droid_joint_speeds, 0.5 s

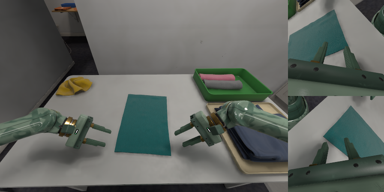R joints 57 65 -64 122 123 -64 91, 390 -149 87, -9 73 -67, 61 57 54, 43. L joints 60 70 -74 119 132 -50 81, 396 156 80, -2 -83 -56, -75 39 -54, 43. Torso joints 235. Base. Head 0 45. Camera 193 0 521, 71 0 -71, 0 -100 0

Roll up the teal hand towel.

[-0.07, 0.01, -0.03, -0.09, 0.17, 0.16, 0.29, 0.61, 0.01, -0.04, -0.05, -0.07, 0.12, 0.04, 0.33, 0.61, 0.000, 0.000, 0.000, 0.000, 0.00, 0.00]
